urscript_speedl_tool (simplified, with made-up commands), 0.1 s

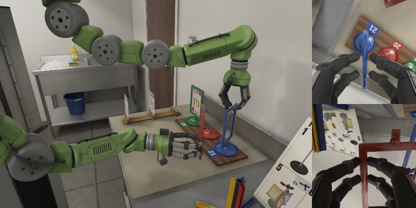R 138 398 553, 98 -1 -19, 20 10 98, 8, tips 18 -13 146, 18 11 146, -18 12 146, -18 -12 146. L 300 321 709, 0 100 0, -77 0 64, 16, tips 19 16 146, 18 -16 147, -18 -16 147, -18 17 146. Base. Camera 541, -1 40 92, 100 2 0

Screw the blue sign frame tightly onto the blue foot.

right: speedl(in_tool([0.000, 0.000, 0.000, 0.00, 0.00, 0.00]), a=5)
right: rq_move(255)
right: set_thumb([0.000, 0.000, 0.000])
right: set_index([0.000, 0.000, 0.000])
right: set_middle([0.000, 0.000, 0.000])
right: set_ring([0.000, 0.000, 0.000])
left: speedl(in_tool([-0.001, -0.002, 0.015, -0.01, 0.02, 0.07]), a=5)
left: rq_move(243)
left: set_thumb([0.000, -0.019, 0.000])
left: set_index([0.000, 0.018, 0.000])
left: set_middle([0.000, 0.017, 0.000])
left: set_ring([0.000, -0.013, 0.000])
set_base([0.000, 0.000, 0.00])
